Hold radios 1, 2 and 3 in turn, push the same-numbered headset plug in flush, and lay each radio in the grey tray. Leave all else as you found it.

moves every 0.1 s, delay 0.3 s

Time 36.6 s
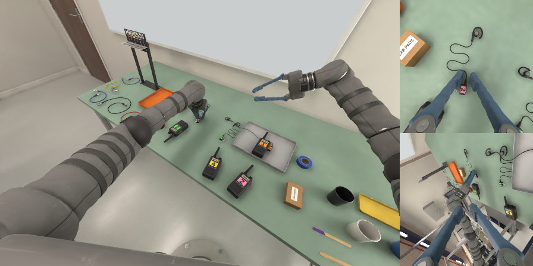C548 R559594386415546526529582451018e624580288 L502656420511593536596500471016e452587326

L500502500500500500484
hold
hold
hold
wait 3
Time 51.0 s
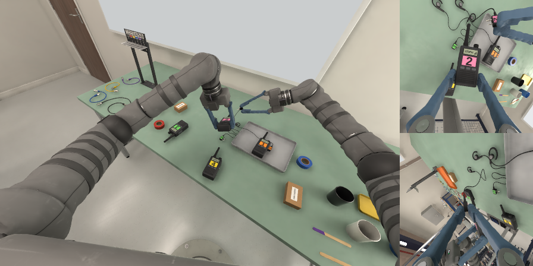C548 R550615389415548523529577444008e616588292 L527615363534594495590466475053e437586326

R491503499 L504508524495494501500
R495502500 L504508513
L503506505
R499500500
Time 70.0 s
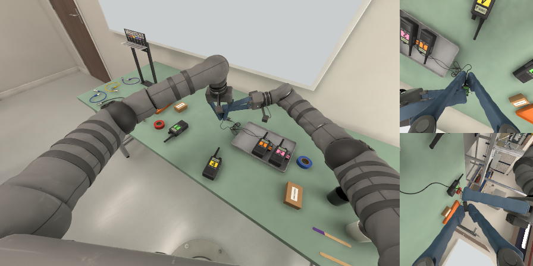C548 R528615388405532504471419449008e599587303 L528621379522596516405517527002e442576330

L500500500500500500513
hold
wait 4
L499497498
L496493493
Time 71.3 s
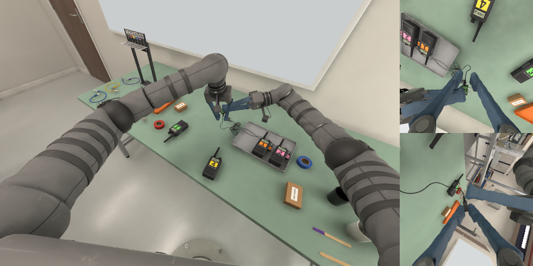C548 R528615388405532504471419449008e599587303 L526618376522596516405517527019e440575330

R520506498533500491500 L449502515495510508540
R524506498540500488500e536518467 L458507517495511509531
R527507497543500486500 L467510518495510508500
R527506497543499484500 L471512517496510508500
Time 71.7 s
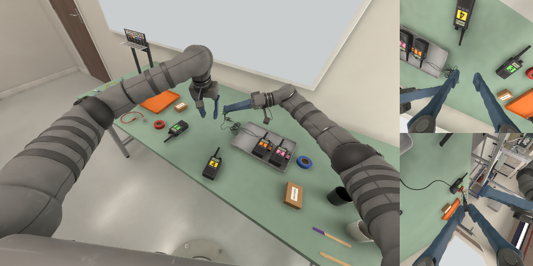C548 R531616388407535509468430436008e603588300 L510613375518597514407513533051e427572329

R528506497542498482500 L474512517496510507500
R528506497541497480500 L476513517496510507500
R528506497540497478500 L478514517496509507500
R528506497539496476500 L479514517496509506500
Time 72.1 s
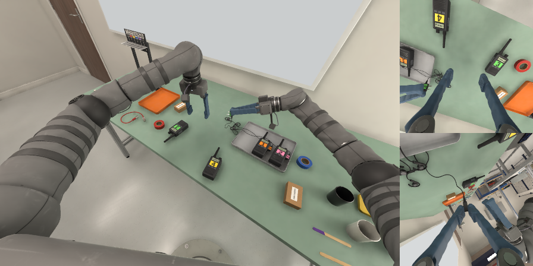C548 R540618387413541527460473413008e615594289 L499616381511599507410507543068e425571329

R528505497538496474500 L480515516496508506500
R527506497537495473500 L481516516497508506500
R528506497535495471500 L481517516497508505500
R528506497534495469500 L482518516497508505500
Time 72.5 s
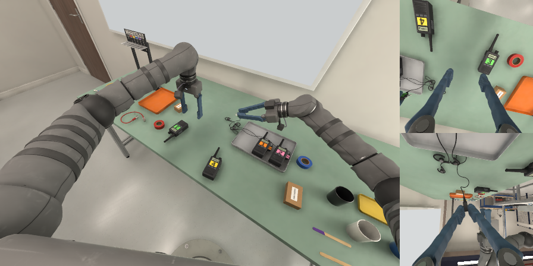C548 R549620386423546544463524410008e624595279 L491621386504600501415503553068e428571330

R528506496532495468500 L482519517497507505500
R528506496531495466500 L483520516497507504500
R528506496529494465500 L484522516497506504500
R528505497526494464500 L484525515498505503500
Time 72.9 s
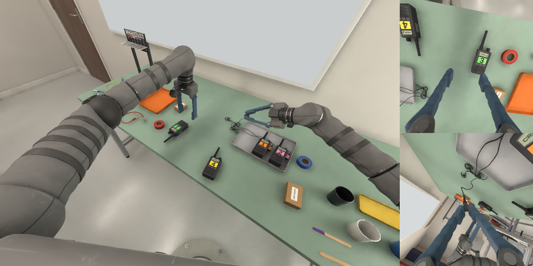C548 R558622385437549560483567427008e631594270 L485626392499600496420501560068e432572330

R526505496524495464500 L485528515498504503500
R523504497520496468500 L487529513
R518503497515497475500 L490529511
R513502499509498483500 L494526507
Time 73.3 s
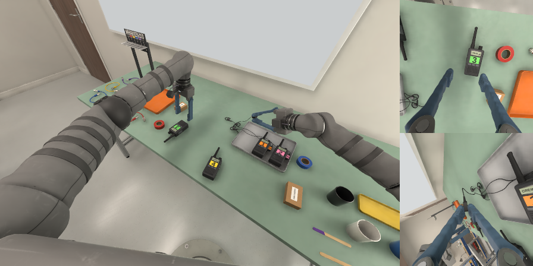C548 R567624384452550572519586453008e637591263 L480634397494600493424500565068e439573330

R507501500505499490500 L497519504
R503501500 L499512502
hold
hold
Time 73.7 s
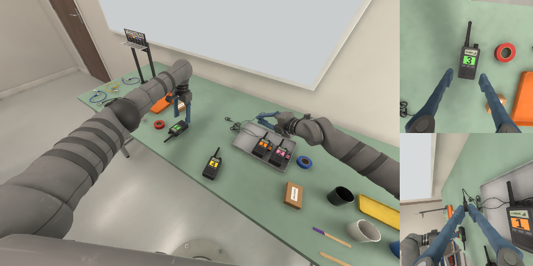C548 R573625383463549579544584468008e639590259 L477643400493599492425500566068e446574330

hold
R500500500
hold
L499501500
L499506500
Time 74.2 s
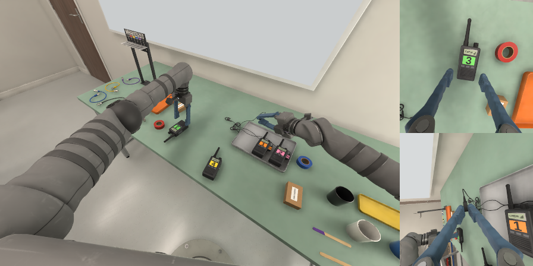C548 R573625383465549580546583469008e639590259 L477645400493599492425500566068e446575330

L499512500
L500519500
L500523500
L500522500
L500517500
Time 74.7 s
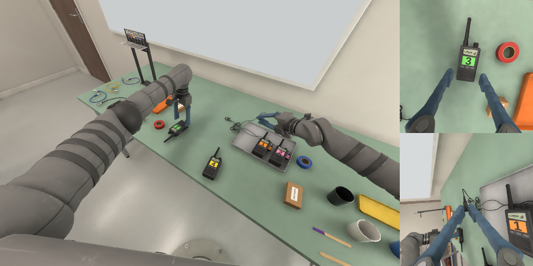C548 R573625383465549580546583469008e639590259 L476647400493599492425500566068e447576329

L500510501
L501505500
L500502500
L500501500500500500460
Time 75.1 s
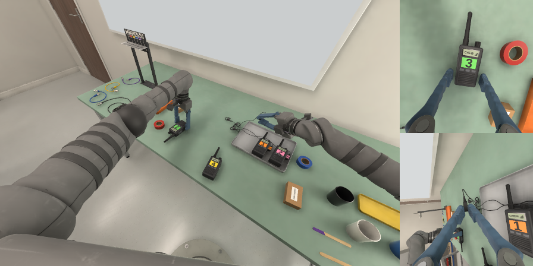C548 R573625383465549580546583469008e639590259 L476654400493599492425500566068e450578329

L500501500500500500460
L500501500500500500460
hold
L500500500500500500460
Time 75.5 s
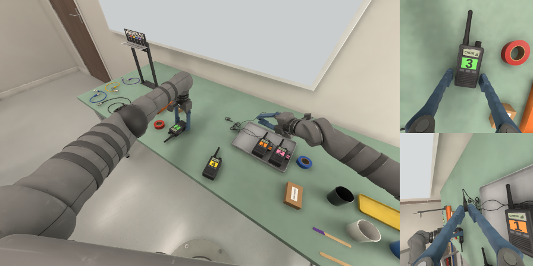C548 R573625383465549580546583469008e639590259 L476655400493599492425500566068e450579328

L500500500500500499490
L500500500500500500490
L500500500500500500490
hold
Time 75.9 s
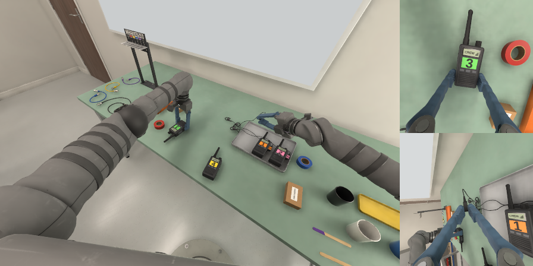C548 R573625383465549580546583469008e639590259 L477655400493599492425500566053e450578328

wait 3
L501493500
L502484500
L509469497
L517457493500499500500
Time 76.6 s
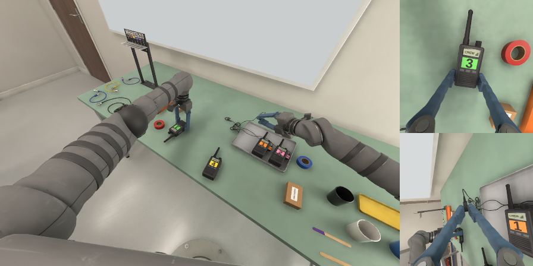C548 R573625383465549580546583469008e639590259 L477655400493599492425500566053e450579328

R500499498 L530451488500493499500e493483504
R501498496 L540451484499485498500
R501496493 L545459482498475497500
R502495491 L545467482498467496500
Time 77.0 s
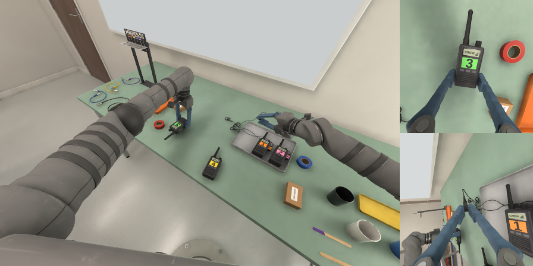C548 R573625383465549579546583469008e639590259 L478649400493600493425500566053e447577329

R502493489 L542476483497462496500
R503492487 L540480484496460496500
R503492486 L538484485495459496500
R503492486 L537486485495458496500
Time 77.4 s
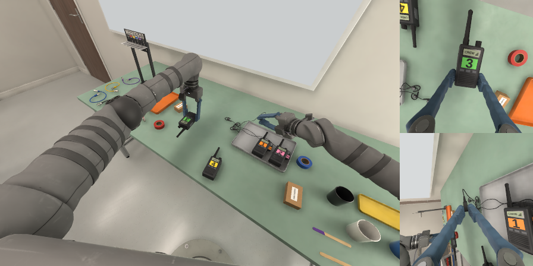C548 R573624381465549580546583469008e640589258 L492633394498600491412502547053e447572330

R504492485 L535488486494457496500
R503491485 L535489486492457496500
R504491485 L534490487491457496500
R503490485 L533491487490457497500e504494501
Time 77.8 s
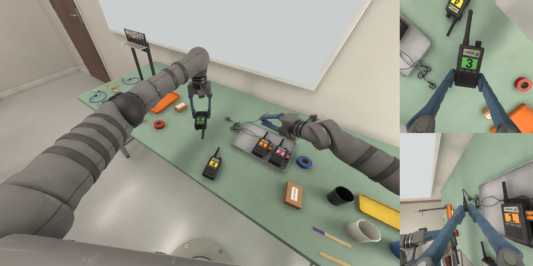C548 R575622377465549580546583469008e642587254 L505628389507599489400508503053e450570330

R504491485 L533492487489457497500e503494501
R503491484 L532493487488458498500
R504491485 L532494487487458498500
R503491485 L532495487486458498500
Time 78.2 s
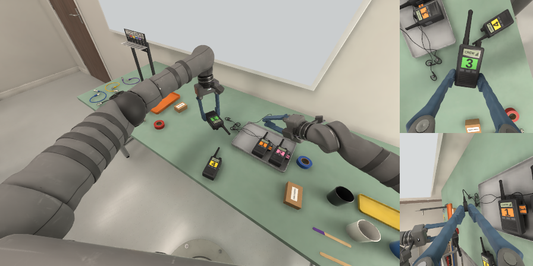C548 R576619372465549580546583469008e644584250 L516624385518597486411509455053e451569331

R503492486 L532495487485458498500
R502493487 L532495487483459498500
R502493488 L532496487482460498500
R502494489 L532496487482460499500
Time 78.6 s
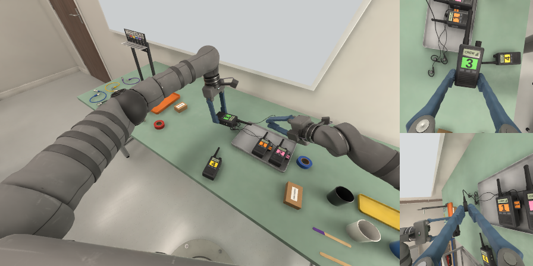C548 R577616367465549580546583469008e647581246 L527623381527595483443502418053e452567331

R501495490 L532497486481460499500
R500496492 L532498486480461499500
R499497494 L533499486479461499500e505501499
R498499496 L533500486478462500500
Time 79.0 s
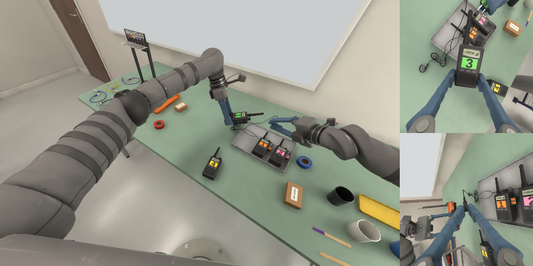C548 R577614363465549580546583469008e648578242 L536621377536591481480487403053e454568330

R497500498 L534501485478465500500
R496502500 L533502485480468500500
R496503502 L530504486484475500500
R496503503 L525505488489483500500
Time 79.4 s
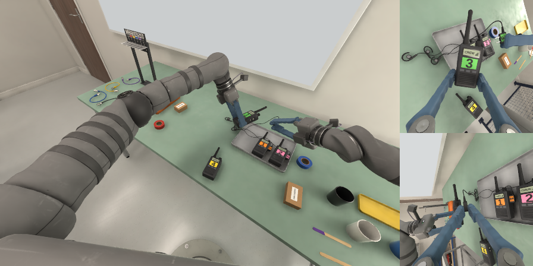C548 R577612360465549580546583469008e649576241 L548621372546586478528463411053e456568330

R497502503 L518506490493490499500
R498502502 L511505493
R499501501 L505503496
L502501498
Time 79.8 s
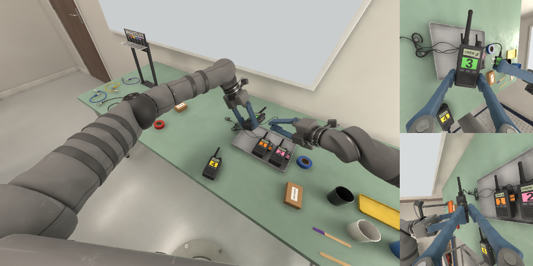C548 R576613361465549579546583469008e648578241 L558622367552582477553448433053e459570329

hold
hold
hold
R499500503
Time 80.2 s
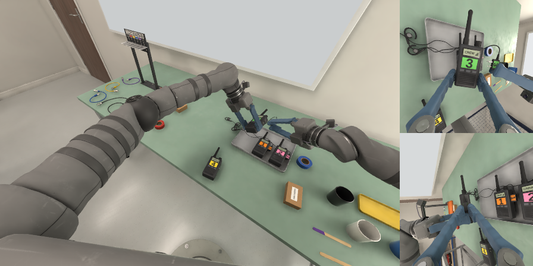C548 R576614361465549580546583469008e648578242 L561624365554581477555445437053e460571329

R498500505500500499500
R496502507
R496503507
R496504506
R497503505
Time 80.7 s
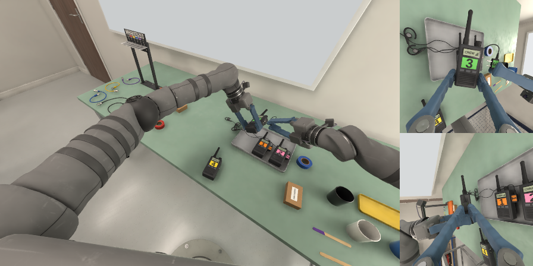C548 R575614362465549579546583469008e648579243 L561624365554581477555445437053e460571329

R497503503
R497503503
R496503504 L501499499501501500500
R496504504
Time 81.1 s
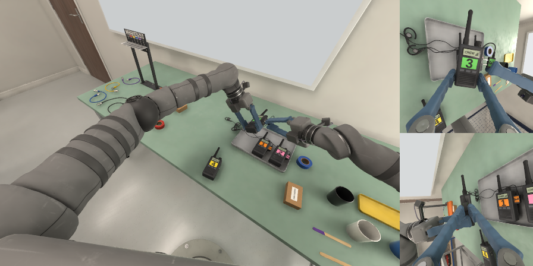C548 R574615364465550579547583469008e647581245 L561624365554581477555445437053e460571329

R496503504
R497503504 L502498498500501499500
hold
R498502502
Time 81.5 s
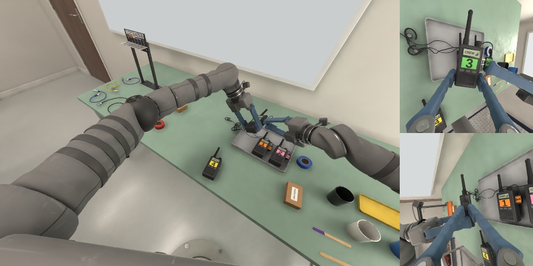C548 R573616365465550580547583469008e646582246 L561624365554581477555446436053e460571329

hold
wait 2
R498502502500499500500 L503498497500502499500
R498502503 L504497496500503498500
R498503503500499501500 L505496495
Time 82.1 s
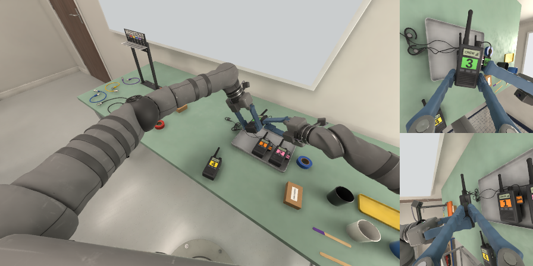C548 R573616366465549580547583469008e646583247 L561624365554581477555446437053e460571329

R497503504499499501500 L506495494501503498500
R497504504 L506495493501504498500
R496504505499498501500 L506495493501504497500
R496504505499498501500 L506495492
R496504505499497501500
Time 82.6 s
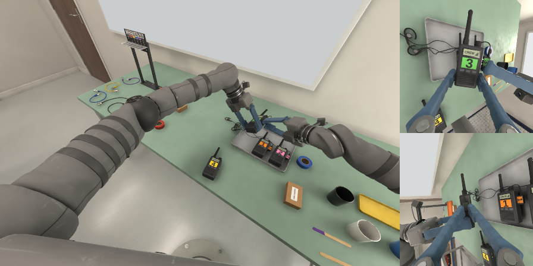C548 R572617366464549579547583469008e646583247 L561624365554581477555445437053e460571329

R497503504498497501500
R497504504498497501500
R497504504499499501500
R497504504500501500500 L505496494
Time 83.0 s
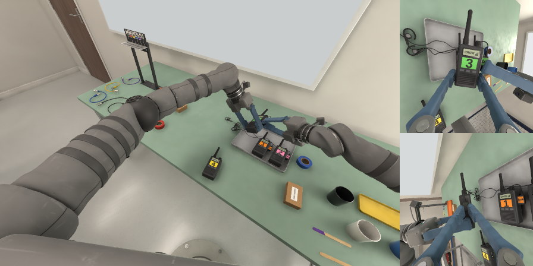C548 R572617367463550578547583469008e645583248 L561624365554581477555445436053e460571329

R497503503501502499500 L504497495501503499500
R498502502 L502498497
R499501500 L500500500500501500500
R500499499 L498501502500499501500
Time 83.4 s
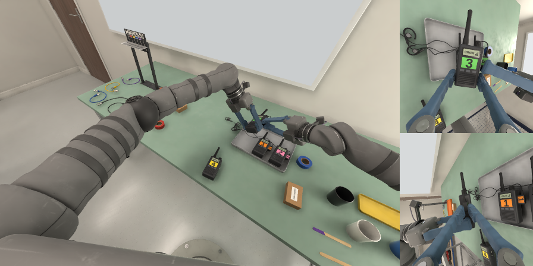C548 R572617367462550578547583469008e646582248 L561624365554581477555445437054e460571329

R500499499500500500500
hold
L498502503
hold
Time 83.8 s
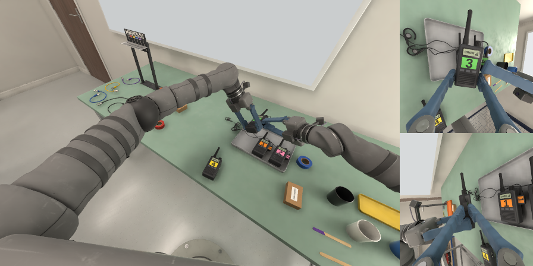C548 R572617367463550578547583469008e645583248 L561624365554581477554445436053e460571329

hold
L498501502
R500499499501500500510 L499501501
R500500500 L500500499500500500500
R500500501501501500500 L501499499
L502498498500501499500
